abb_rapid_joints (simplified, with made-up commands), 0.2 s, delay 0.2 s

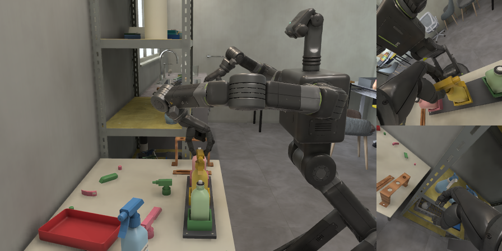R joints 108 88 -79 132 83 -83 44, 361 -339 302, 1 0 -100, 100 0 1, 31, tips 15 24 124, 24 69 126, 6 70 125, -10 40 66, -21 39 59. L joints 105 33 -110 76 135 -107 -127, 423 201 197, -8 0 -100, 98 18 -8, 24, tips 13 -26 124, 24 -64 126, 7 -66 126, -10 -43 56, -22 -42 51. Torso joints 297. Base. Camera 433 1214 564, 3 -96 -26, -100 -3 0
T_ROB_R: MoveAbsJ [108.4,87.8,-78.6,132.0,82.9,-83.1,44.4], v10, fine, tool0;
T_ROB_R: g_MoveTo 30.6;
T_ROB_R: Set_thumb [14.6,24.0,124.3];
T_ROB_R: Set_index [23.7,69.4,125.5];
T_ROB_R: Set_middle [6.3,69.8,125.2];
T_ROB_R: Set_ring [-9.6,40.0,65.8];
T_ROB_R: Set_little [-21.1,39.1,59.3];
T_ROB_L: MoveAbsJ [104.7,32.6,-110.2,76.0,135.5,-106.8,-127.5], v10, fine, tool0;
T_ROB_L: g_MoveTo 23.9;
T_ROB_L: Set_thumb [12.5,-26.0,124.2];
T_ROB_L: Set_index [24.2,-63.8,126.1];
T_ROB_L: Set_middle [6.7,-65.9,125.6];
T_ROB_L: Set_ring [-10.2,-42.9,55.5];
T_ROB_L: Set_little [-22.1,-41.8,50.8];
Set_torso [296.9];
Set_base [0.0,0.0,0.0];

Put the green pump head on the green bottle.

T_ROB_R: MoveAbsJ [108.4,87.8,-78.5,132.0,83.0,-83.3,44.5], v10, fine, tool0;
T_ROB_R: g_MoveTo 30.7;
T_ROB_R: Set_thumb [14.6,24.1,124.3];
T_ROB_R: Set_index [23.6,69.4,125.5];
T_ROB_R: Set_middle [6.3,69.9,125.2];
T_ROB_R: Set_ring [-9.6,39.9,65.8];
T_ROB_R: Set_little [-20.8,39.0,59.3];
T_ROB_L: MoveAbsJ [108.9,35.8,-111.0,76.7,140.3,-105.1,-120.3], v150, fine, tool0;
T_ROB_L: g_MoveTo 37.5;
T_ROB_L: Set_thumb [14.0,-20.4,124.2];
T_ROB_L: Set_index [24.2,-72.0,126.0];
T_ROB_L: Set_middle [6.7,-72.1,125.6];
T_ROB_L: Set_ring [-10.2,-41.8,59.1];
T_ROB_L: Set_little [-21.6,-40.2,53.9];
Set_base [0.0,-0.1,0.0];
